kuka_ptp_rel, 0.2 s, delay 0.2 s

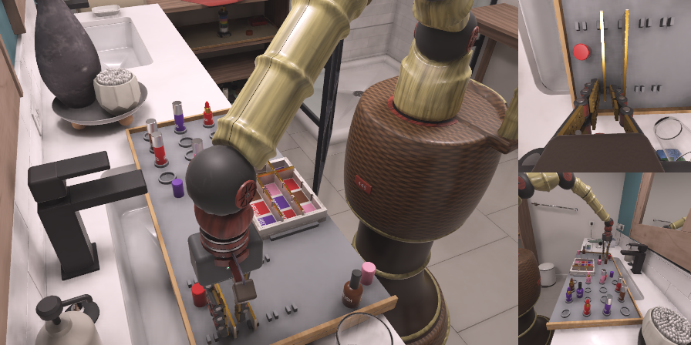R joints -19 43 14 69 0 53 118, 718 237 56, 1 0 -100, -99 15 -1, 20. Torso joints 247. Base. Camera 874 585 648, -40 -67 -63, -86 52 0

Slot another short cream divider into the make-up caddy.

GRIP(0.0)
